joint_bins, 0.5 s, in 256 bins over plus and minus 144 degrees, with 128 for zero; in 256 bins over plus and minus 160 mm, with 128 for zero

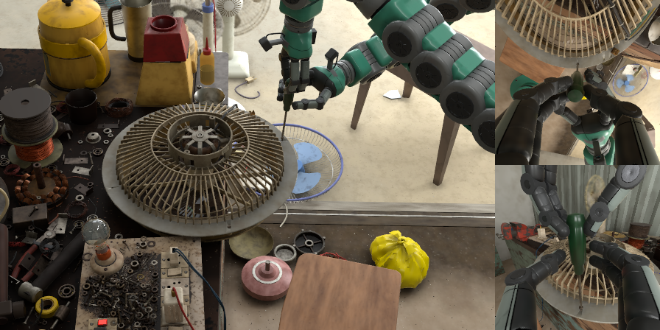R joints 29 18 -18 24 128 31 -62, 773 -60 184, 50 86 1, 86 -50 6, 31, tips 0 -24 146, 12 24 147, -12 24 147. L joints -25 25 2 -4 -3 39 148, 776 -56 227, 5 0 -100, 64 -77 3, 11, tips 0 14 145, 12 -14 146, -12 -14 146. Camera 435 1195 1163, 24 -70 -67, -94 -35 3

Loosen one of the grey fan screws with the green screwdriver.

128 128 128 128 128 128 128 63 128 128 128 128 128 128 128 128 128 128 128 128 129 128 128 139 0 128 128 128 128 128 128 128 128 128
